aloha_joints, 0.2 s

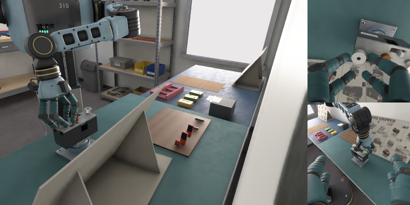R joints -32 50 59 127 -53 90 -137, 325 -302 352, 30 83 -48, 93 -37 -6, 112, tips 19 -66 131, 19 66 131, -19 66 131, -19 -66 131. L joints 85 -3 -99 78 -104 85 -151, 454 -78 141, 18 10 -98, -59 81 -2, 31, tips 19 24 131, 19 -23 131, -19 -15 129, -19 14 129. Torso joints 797. Base. Camera 1032 -160 460, -74 52 -42, 56 83 4
[1.489, -0.054, -1.725, 1.360, -1.814, 1.483, -2.634, 0.28, 0.019, 0.024, 0.131, 0.019, -0.023, 0.131, -0.019, -0.015, 0.129, -0.019, 0.014, 0.129, -0.559, 0.877, 1.038, 2.218, -0.930, 1.570, -2.386, 1.00, 0.019, -0.066, 0.131, 0.019, 0.066, 0.131, -0.019, 0.066, 0.131, -0.019, -0.066, 0.131, 0.797, 0.000, 0.000, 0.000]

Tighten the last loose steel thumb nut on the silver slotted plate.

[1.463, -0.106, -1.696, 1.261, -1.770, 1.590, -2.140, 0.28, 0.018, 0.024, 0.131, 0.019, -0.023, 0.131, -0.019, -0.021, 0.131, -0.019, 0.021, 0.131, -0.559, 0.877, 1.038, 2.217, -0.929, 1.570, -2.386, 1.00, 0.019, -0.066, 0.131, 0.019, 0.066, 0.131, -0.019, 0.066, 0.131, -0.019, -0.066, 0.131, 0.797, 0.000, 0.000, 0.000]
